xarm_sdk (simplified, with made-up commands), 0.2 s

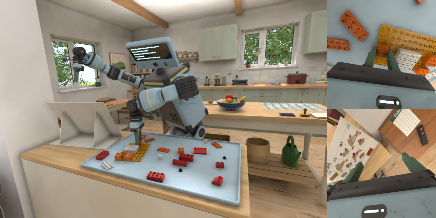R 643 -341 387, 25 -3 -97, -9 -100 1, 110. L 447 223 37, -1 1 -100, 72 69 0, 31. Base. Camera 839 1057 407, -56 -81 -21, -82 58 -5
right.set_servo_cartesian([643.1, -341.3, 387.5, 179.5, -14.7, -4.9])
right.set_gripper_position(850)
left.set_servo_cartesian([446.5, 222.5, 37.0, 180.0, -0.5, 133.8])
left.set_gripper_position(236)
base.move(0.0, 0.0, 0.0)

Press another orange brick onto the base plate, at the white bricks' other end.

right.set_servo_cartesian([643.8, -341.2, 387.0, 179.5, -14.6, -4.9])
left.set_servo_cartesian([446.5, 222.5, 27.7, 180.1, -0.5, 133.7])
left.set_gripper_position(2)
base.move(-0.1, 0.0, 0.0)
